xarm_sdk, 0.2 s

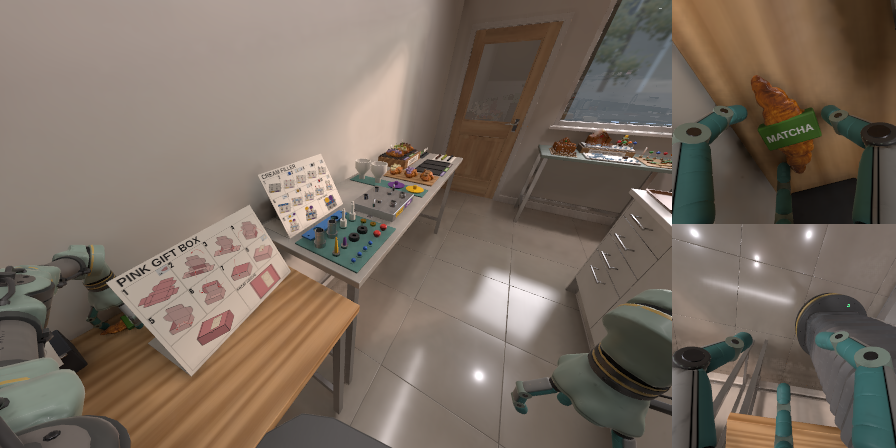R 379 -247 962, 0 0 -100, -87 50 0, 80, tips 0 -48 146, 42 24 146, -42 24 146. L 273 801 817, 2 5 -100, -9 -99 -6, 94, tips 0 55 147, 47 -27 147, -48 -28 147. Base. Camera 107 36 1429, 79 32 -52, 38 -93 0
right.set_servo_cartesian([378.6, -247.5, 962.0, 179.8, 0.0, -119.9])
right.set_gripper_position(480)
right.move_thumb(0.0, -48.2, 146.4)
right.move_index(41.9, 23.8, 146.3)
right.move_middle(-41.6, 23.6, 146.2)
left.set_servo_cartesian([273.1, 801.0, 816.8, -176.8, -0.6, -5.1])
left.set_gripper_position(561)
left.move_thumb(0.0, 55.0, 146.7)
left.move_index(47.3, -27.3, 147.1)
left.move_middle(-47.6, -27.8, 146.8)
base.move(0.0, 0.0, 0.0)

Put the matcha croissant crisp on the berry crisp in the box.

right.set_servo_cartesian([379.1, -247.0, 961.9, 179.8, 0.0, -119.8])
right.set_gripper_position(481)
right.move_thumb(0.0, -47.5, 146.4)
right.move_index(42.1, 24.1, 146.3)
right.move_middle(-41.9, 23.4, 146.2)
left.set_servo_cartesian([273.5, 800.8, 814.5, -176.8, -0.6, -5.1])
left.set_gripper_position(560)
left.move_thumb(0.0, 55.6, 146.9)
left.move_index(47.5, -27.6, 147.1)
left.move_middle(-47.3, -27.9, 146.7)
